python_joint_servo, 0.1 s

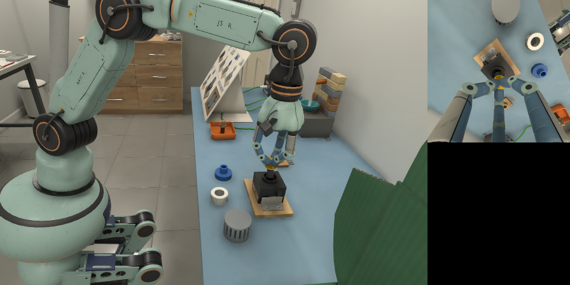R joints 40 19 70 9 80 -140, 445 -328 116, 0 -1 -100, -16 99 -1, 4, tips 0 -6 145, 9 5 146, -11 7 145. Torso joints 47. Base. Camera 148 -725 431, 31 81 -50, 94 -33 4
arm.servo_j([0.704, 0.335, 1.223, 0.152, 1.399, -2.451])
arm.gripper.move(0.004)
arm.move_thumb(0.000, -0.006, 0.145)
arm.move_index(0.009, 0.005, 0.146)
arm.move_middle(-0.011, 0.007, 0.145)
torso.move(0.047)
base.move(0.000, 0.000, 0.000)

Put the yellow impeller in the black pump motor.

arm.servo_j([0.702, 0.336, 1.236, 0.152, 1.384, -2.452])
arm.gripper.move(0.033)
arm.move_thumb(0.000, 0.018, 0.128)
arm.move_index(-0.027, -0.011, 0.114)
arm.move_middle(0.023, -0.013, 0.114)
